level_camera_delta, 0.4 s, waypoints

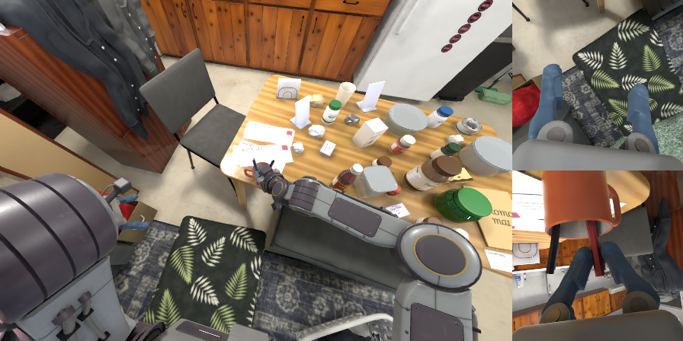R 18 538 272, -34 66 67, -85 9 -52, 9. L -318 456 115, 21 93 31, 53 15 -83, 72. Base. Camera 671, 0 89 47, 100 0 0

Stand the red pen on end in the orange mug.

R500504500500500501517 L500500500
